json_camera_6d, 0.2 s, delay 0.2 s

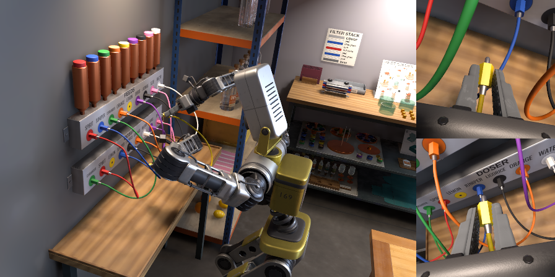R -157 -100 1578, -82 46 35, 30 -18 94, 17. L -213 104 1556, -75 40 52, 28 -52 80, 17. Base. Camera 1038, 10 -88 -46
{"right": {"position": [-0.157, -0.100, 1.578], "rotation": [-0.492, -0.870, -0.006, 0.303, -0.178, 0.936], "gripper": 0.017}, "left": {"position": [-0.213, 0.104, 1.556], "rotation": [-0.594, -0.754, -0.280, 0.283, -0.523, 0.804], "gripper": 0.017}, "base": [0.000, 0.000, 0.000]}

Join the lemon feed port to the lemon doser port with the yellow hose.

{"right": {"position": [-0.242, -0.119, 1.594], "rotation": [-0.476, -0.879, -0.021, 0.272, -0.170, 0.947], "gripper": 0.000}, "left": {"position": [-0.302, 0.103, 1.560], "rotation": [-0.564, -0.775, -0.284, 0.319, -0.522, 0.791], "gripper": 0.000}, "base": [0.000, 0.000, 0.000]}
